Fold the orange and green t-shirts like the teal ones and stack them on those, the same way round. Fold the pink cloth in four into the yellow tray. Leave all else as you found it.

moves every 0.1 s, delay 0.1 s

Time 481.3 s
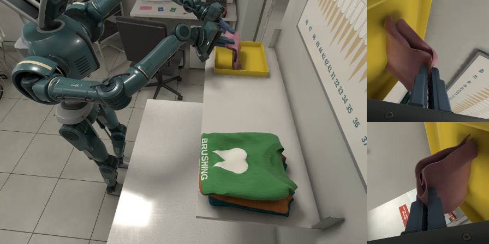C551 R549619442590534528464593504004e450620373 L551618457576532443537407496004e448594530

R483508502502500514500 L483508502502500514500e493489501
R484509501502500514500 L484508501503499514500e495493500
R487509501502500513500 L485508501503500513500e497496499
R489509501503499512500 L488509501502500512500e499498498
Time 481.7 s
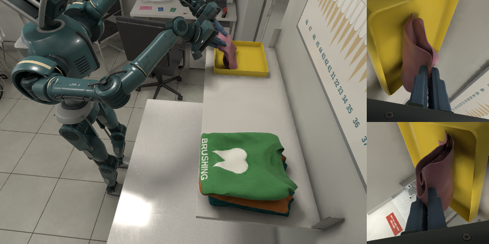C551 R542622442582550529446584506004e449618373 L544622458568548445554416494004e445589530

R491508501503499512500 L490509501502500512500e501499497
R492508500502500511500 L492508500502499511500e503502498
R493508501501500510500 L493507500502500510500e504505498
R495507501501500508500 L495507501502500508500e504506498
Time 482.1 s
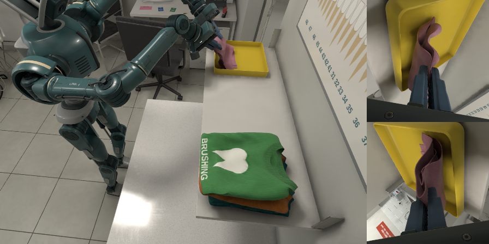C551 R538625443572562531433574509004e449617373 L540625458559560446567426492004e445589530

R497504501501500505500 L497504501501500505500
hold
hold
hold
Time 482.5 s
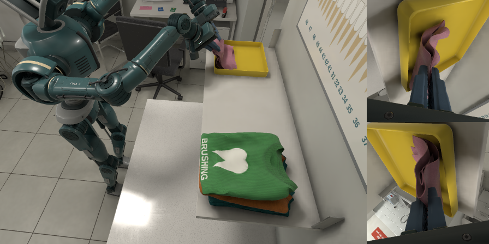C551 R537627443568566532429570509004e449617375 L539627458555564447571430491004e446590529

R501497500500500499500 L502497500500500498500
R502493500499500497500 L503494500499500496500
R504491499499500495500 L504492499499500495500
R505492500498500494500 L505492500498500494500
R508494499498500493500 L508494499498500493500
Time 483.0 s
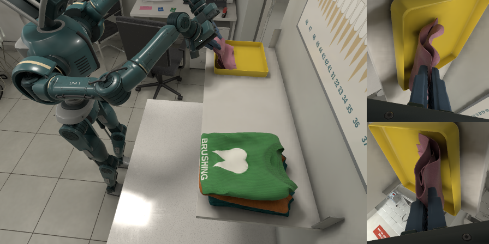C551 R538625443570564531431572509004e449616375 L540625458558561446569428491004e445590530

R512496499498500492500 L512496499498501492500
R517497498499501492500 L518497498499501492500
R521498498499501491500 L522498498499500492500
R524498497498500491500 L524498497498500492500
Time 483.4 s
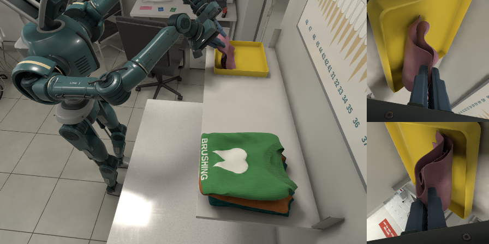C551 R542622442578556530440580507004e449617375 L545622458564553444560420493004e447592530

R524498497498500492500 L524499497498500492500
R525498498499500493500 L525498497499500492500
R525499498499500494500 L525499498499500493500
R525499498499500494500 L525499498499500494500
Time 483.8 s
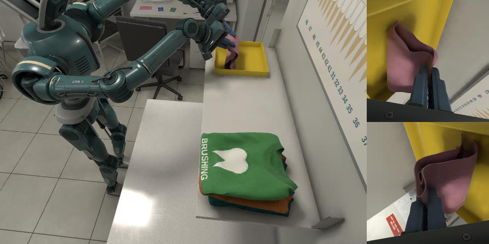C551 R553621441583547528449586505004e451618380 L555622456569544443550414494004e452599526

R524499498500500494500 L524499498499500494500
R522499498500500494500 L522498498499500494500
R520498498499500494500 L520498499499500494500
R517498499499500494500 L517498499499500495500
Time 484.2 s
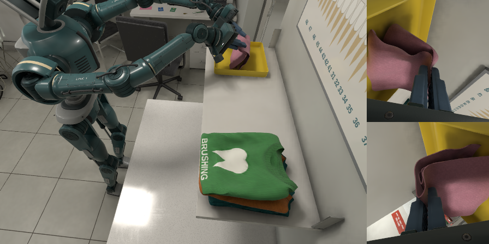C551 R562621441587541528456590505004e452619388 L565621456573538443543410495004e457608519

R514499500500500495500 L513499499500500495500
R508500500500501497500 L508500499
R503499499
hold
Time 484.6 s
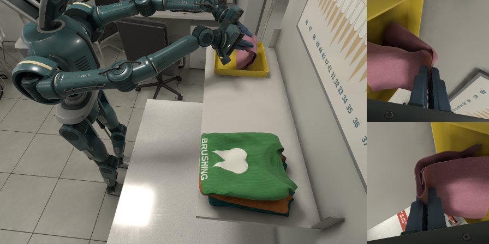C551 R568621441589535528462592504004e453620394 L571621455575533443537407495004e459614512

hold
hold
hold
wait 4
R500497500500500498500 L500496500499500498500
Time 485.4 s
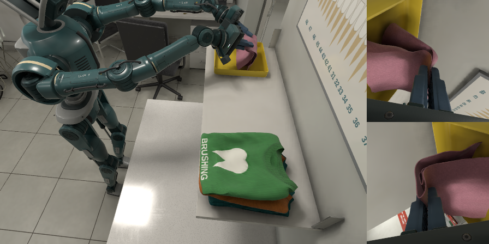C551 R568621440590535527462593504004e453620394 L571621455575533443537407495004e459614511

R501493500499500496500 L501492500499500496500
R501489500499500494500 L501489500499500494500
R501487501499500493500 L502488499499500493500
R502487500499500492500 L503487499499501492500
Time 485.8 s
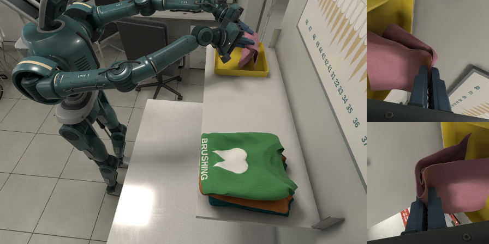C551 R568617440591530527468595503004e453620393 L571618455577527442531405497004e459613513

R503487499499501491500 L503487499499501492500
R504488499499501491500 L504487500499501491500
R504488499499500491500 L504487500499500491500
R505489500499500490500 L505489499499500491500
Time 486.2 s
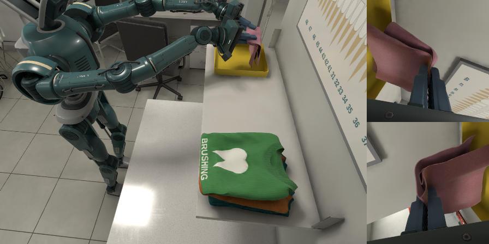C551 R569613440594520526478598502004e453620392 L572613455579519441521402497004e459615513

R506492499499500491500 L505490498499500491500
R507496499499500492500 L506495499499500492500
R506499499500500494500 L506499500499500494500
R506505500500500496500 L506506500499500496500
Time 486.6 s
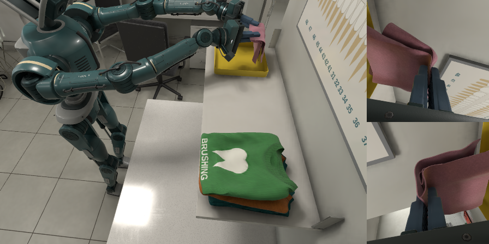C551 R572609440596508526492600501004e453621393 L575609455581507441508400499004e460618511

R505510500500500497500 L505510499
R503509500 L503509499500500499500
L502503500500500499500
R500499500
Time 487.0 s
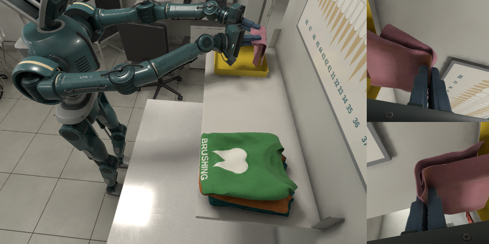C551 R574612440596505526495600501004e453623394 L576612455581505441506400499004e460621508

hold
hold
hold
hold
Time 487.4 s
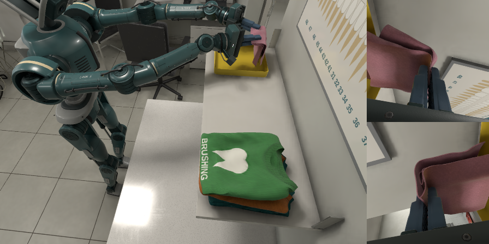C551 R574612440596505526495600501004e453623394 L577612455581505441505400499004e460622507

hold
hold
hold
hold
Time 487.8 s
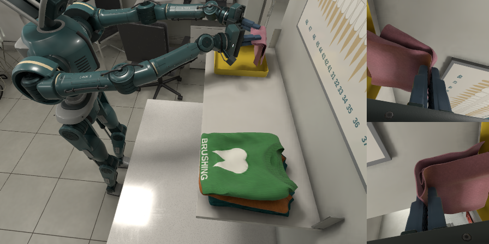C551 R574612440596505526495600501004e453623394 L576612455581505441505400499004e460622507

hold
hold
hold
hold
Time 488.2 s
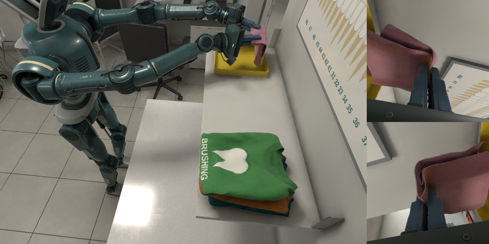C551 R574612440596505526495600501004e453623394 L576612455581505441505400499004e460622507

hold
hold
hold
hold
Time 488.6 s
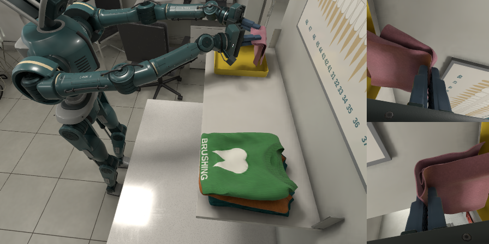C551 R574612440596505526495600501004e453623394 L577612455581505441505400499004e460622507

hold
R500503500 L499503500
R499505500 L499505500
R497507500500500502500 L497507501500500502500
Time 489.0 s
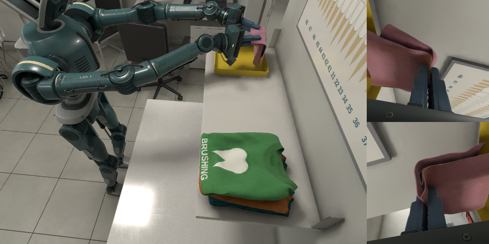C551 R574613440596505526495600501004e453623394 L576613455581505441505400499004e461622508

R494507501500500504500 L494507500500500504500
R491507501500500506500 L490505500501500506500
R488506501501500508500 L488506501501500507500
R486505501501500509500 L487505502501500508500
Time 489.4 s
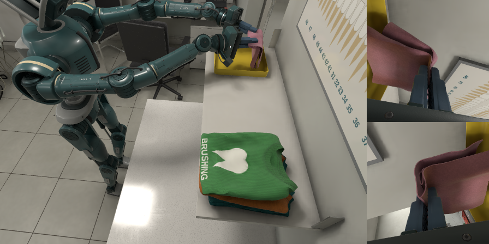C551 R571615440596509526490599501004e453624390 L574615455580509441510401499004e460620514

R485504501501500509500 L485505502501500509500
R482503502501499509500 L482503502501500510500
R480502502501499510500 L480504502501499511500
R479503502502500512500 L479504502502499512500e488469509
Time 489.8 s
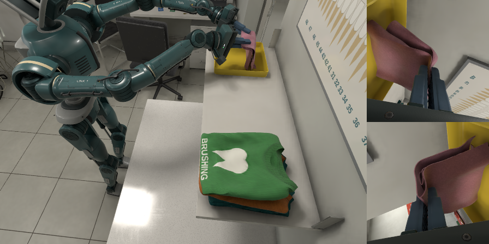C551 R564617441594523527476597502004e452622385 L567617456578521442524403498004e457611522

R479505502502500513500 L479505502502500513500e489472505
R480506502502499514500 L480506503502500514500
R483506503502499513500 L482507503502500513500
R490504502501500509500 L489504502501500508500
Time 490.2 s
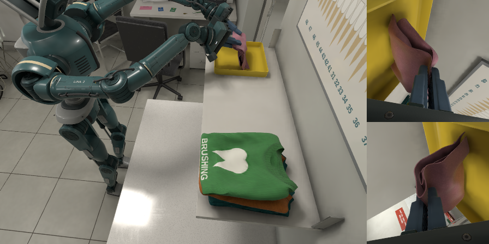C551 R556619441588539528458591505004e451620380 L558619456573537443542409495004e453600525

L496502501501500504500
hold
L501500499500500500500
hold
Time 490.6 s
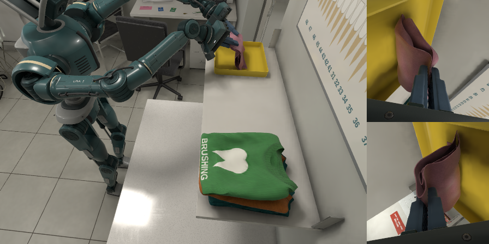C551 R554620442586544528453588505004e451619380 L556620457571541443547412494004e451598525

hold
R496502500501500503500 L496501501501500503500
R493504501501499506500 L493503501501500506500
R491504501502499509500 L490504500502500508500
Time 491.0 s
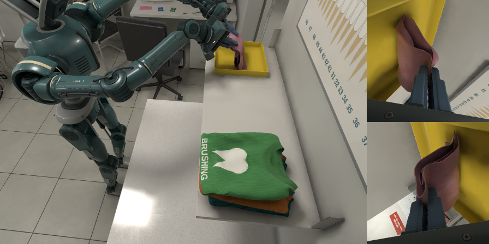C551 R553621442584546528451587506004e451619380 L555621457570543443549413494004e451597525

R490505501502500510500 L489506500502499510500
R490507501502500511500 L489507501502499511500
R490509501502499512500 L490508501502500512500
R490510501503499513500 L490509501502500513500
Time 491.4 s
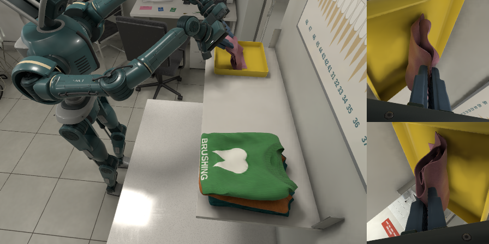C551 R550623442578555530441580507004e451617381 L552623457565553445559420493004e450595524

R491510501503500513500 L490511500503500513500
R492511501503500513500 L492511500503500513500
R494512501503499513500 L494511500503500513500
R495513501503499513500 L495512500503500513500
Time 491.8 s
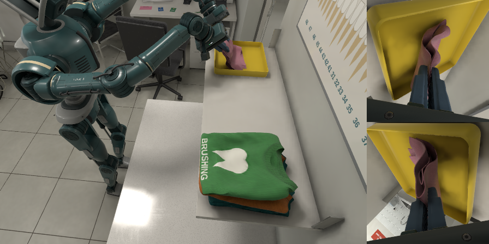C551 R545628442565568533425566510004e451617383 L547628457552567447574434490004e451596521

R497513500503500512500 L496513501503499512500
R498513500503500511500 L497513501503499511500
R499514500503499510500 L499514500504499510500
R501516500502499509500 L501515500503499509500
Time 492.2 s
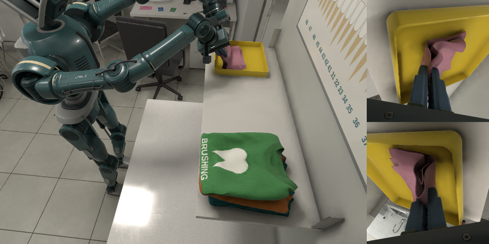C551 R544633442552577537415552512004e452617389 L546633458540577451585448488004e454600513

R503515500502500508500 L503514499502500507500
R503509500 L502509500501500504500
L500504500501500502500
R500500499500500500500
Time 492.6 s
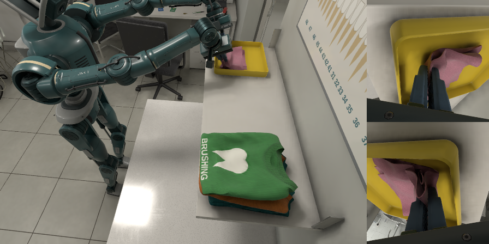C551 R545638442545580539411544513004e452616397 L547638457534581453589456487004e457608503

hold
hold
R502500500500500499510 L501499500500500499509
R504498500500500498512 L501498500500500498511
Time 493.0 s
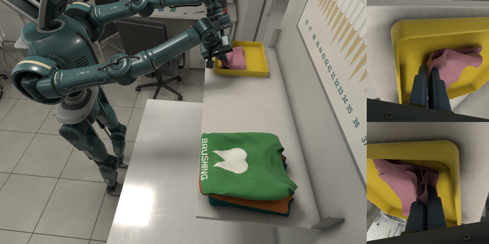C551 R545638442545580539411544513004e452616398 L547638457533582453589456487004e457609501

R504498499 L501497500
R502496500 L501497501500500499503
R499493498500500500503 L499493502
R496489496500500500507 L497489504500500500504
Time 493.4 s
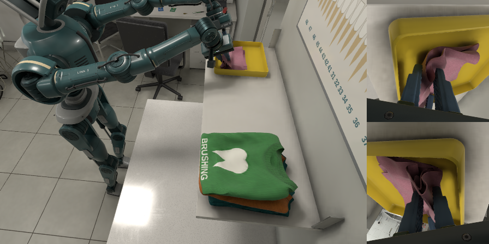C551 R546637442546580539412545513019e452616400 L547637457535581453588454487018e457608503

R493484494499500499500 L495483506499500499500
R490480493499500498508 L493480508499500498508
R486477491499500497500 L490477511499500497500
R483475491499500496512 L488475512500499496512
